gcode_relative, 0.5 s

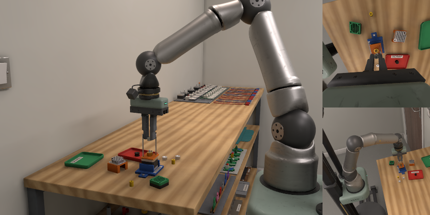R 458 54 117, 0 0 -100, 100 -10 0, 12. Camera 59 998 414, 35 -92 -20, -93 -36 0

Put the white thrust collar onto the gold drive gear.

G91 G1 X0.8 Y-0.2 Z-21.8 A0.0 B0.0 C0.0 S0.0
